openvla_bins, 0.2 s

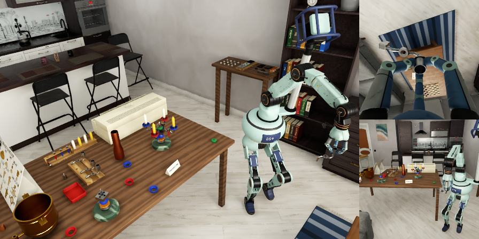R 856 170 1453, 5 86 51, 100 -4 -4, 20, tips 0 -16 146, 17 10 146, -15 10 146. Base. Camera 1230, -6 -85 -52

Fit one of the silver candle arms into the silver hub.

128 128 128 128 128 128 9 128 129 128 128 128 128 128 128 128 162 122 114
